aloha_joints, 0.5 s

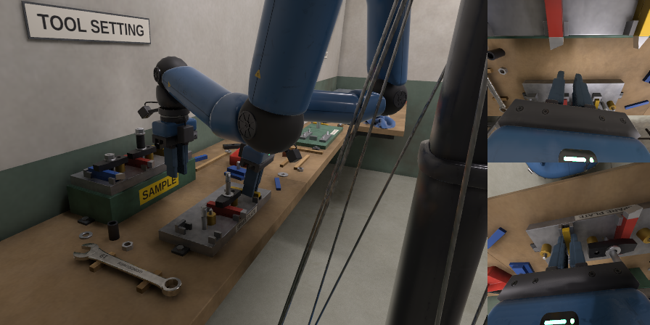R joints -48 -19 114 -9 -88 47, 287 -39 50, 20 0 -98, 0 100 0, 11. L joints -25 8 97 0 -105 -166, 443 47 99, 0 0 -100, -19 -98 0, 20. Torso joints 826. Base. Camera -16 622 375, 41 -85 -33, -89 -45 3
[-0.436, 0.133, 1.701, -0.001, -1.835, -2.898, 0.21, -0.829, -0.323, 1.991, -0.154, -1.530, 0.824, 0.12, 0.826, 0.000, 0.000, 0.000]

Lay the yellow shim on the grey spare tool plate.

[-0.436, 0.133, 1.702, -0.001, -1.835, -2.898, 0.21, -0.826, -0.319, 1.953, -0.155, -1.497, 0.826, 0.07, 0.826, 0.000, 0.000, 0.000]
